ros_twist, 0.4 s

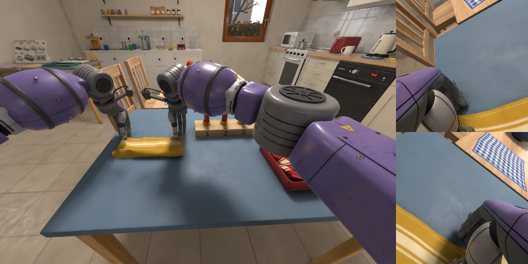R 678 58 26, -25 0 -97, 97 1 -25, 36, tips 15 21 124, 21 73 125, 4 72 125, -13 72 121. L 683 255 26, -25 -7 -97, -94 -24 26, 36, tips 15 -21 124, 21 -72 125, 4 -72 125, -13 -73 122. Base. Camera 234 -4 339, 82 -4 -57, -5 -100 0

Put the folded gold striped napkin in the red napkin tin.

right_twist: {linear: {x: 0.004, y: 0.000, z: 0.003}, angular: {x: 0.00, y: 0.00, z: 0.00}}
right_gripper: {position: 0.036}
right_thumb: {thumb_x: 0.000, thumb_y: 0.000, thumb_z: 0.000}
right_index: {index_x: 0.000, index_y: 0.000, index_z: 0.000}
right_middle: {middle_x: 0.000, middle_y: 0.000, middle_z: 0.000}
right_ring: {ring_x: 0.000, ring_y: 0.000, ring_z: 0.000}
left_twist: {linear: {x: 0.005, y: 0.000, z: 0.001}, angular: {x: 0.00, y: 0.00, z: 0.00}}
left_gripper: {position: 0.037}
left_thumb: {thumb_x: 0.000, thumb_y: 0.000, thumb_z: 0.000}
left_index: {index_x: 0.000, index_y: 0.000, index_z: 0.000}
left_middle: {middle_x: 0.000, middle_y: 0.000, middle_z: 0.000}
left_ring: {ring_x: 0.000, ring_y: 0.000, ring_z: 0.000}
cmd_vel: {linear: {x: 0.000, y: 0.000}, angular: {z: 0.000}}
